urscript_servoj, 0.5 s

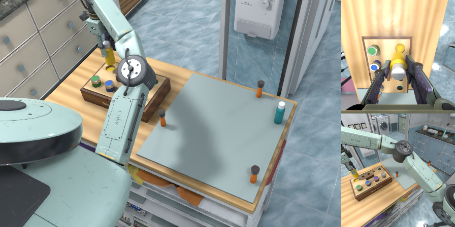R joints -1 116 -89 56 -68 106 -30, 746 320 177, -1 0 -100, 100 1 -1, 36. Torso joints 619. Base. Camera -36 -449 997, 55 36 -75, 48 -88 -8
servoj([-0.0103, 2.0259, -1.5463, 0.9824, -1.1894, 1.8447, -0.5319])
rq_move(178)
set_torso([0.619])
set_base([0.000, 0.000, 0.0000])

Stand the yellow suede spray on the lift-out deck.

servoj([-0.0553, 1.9926, -1.5721, 0.9575, -1.2187, 1.8076, -0.5285])
rq_move(254)
